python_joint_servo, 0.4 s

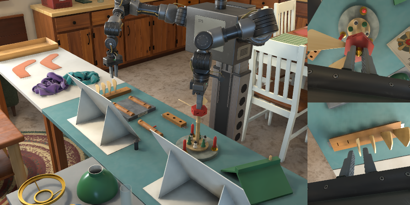R joints 108 52 -126 101 -66 7 -130, 500 -415 139, 0 1 -100, 100 -4 0, 20. L joints 119 35 -127 99 -67 20 90, 544 311 235, 0 0 -100, 87 50 0, 15. Torso joints 727. Base. Camera 1530 1144 912, -58 -67 -46, -75 66 -1
right.servo_j([1.883, 0.899, -2.201, 1.770, -1.150, 0.119, -2.268])
right.gripper.move(0.020)
left.servo_j([2.068, 0.609, -2.213, 1.732, -1.172, 0.341, 1.579])
left.gripper.move(0.015)
torso.move(0.727)
base.move(0.000, 0.000, 0.000)

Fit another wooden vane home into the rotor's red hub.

right.servo_j([1.873, 0.899, -2.205, 1.771, -1.144, 0.103, -2.276])
left.servo_j([2.068, 0.609, -2.212, 1.731, -1.172, 0.342, 1.579])
left.gripper.move(0.000)
